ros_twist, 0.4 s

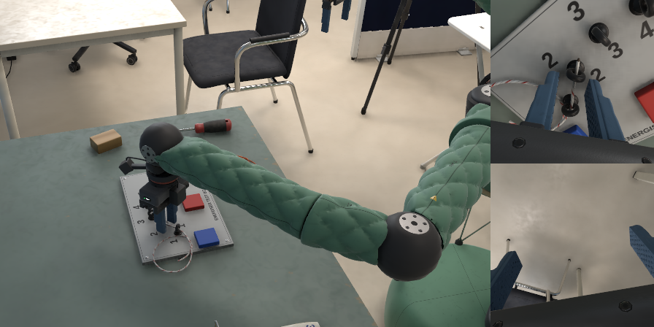R 641 12 990, 0 0 -100, 0 100 0, 110. L 551 865 831, 0 0 -100, 10 -99 0, 28. Camera -138 1547 1724, 46 -65 -60, -80 -60 4

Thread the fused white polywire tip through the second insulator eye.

right_twist: {linear: {x: -0.001, y: -0.001, z: 0.001}, angular: {x: 0.00, y: 0.00, z: 0.00}}
right_gripper: {position: 0.110}
left_twist: {linear: {x: 0.034, y: 0.006, z: 0.000}, angular: {x: -0.26, y: -0.02, z: 0.06}}
left_gripper: {position: 0.028}
